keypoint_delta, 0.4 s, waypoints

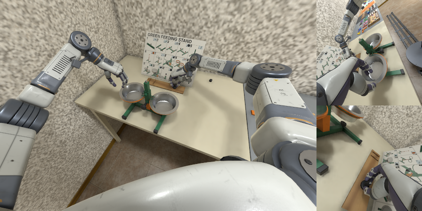R 118 529 596, 0 100 -1, -93 0 38, 16, tips 15 31 124, 24 61 126, 7 63 125, -10 40 66, -21 39 59. L -208 390 442, 0 100 0, -100 0 2, 30, tips 15 -24 125, 24 -70 125, 7 -70 125, -10 -40 66, -21 -39 60. Base. Head -16 52. Camera 1414, 0 79 61, 100 0 0

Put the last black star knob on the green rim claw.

R500500500485500506515500494t500500500i500491500m500500500r500500500l500500500 L500500500t500500500i500500500m500500500r500500500l500500500 B500500500
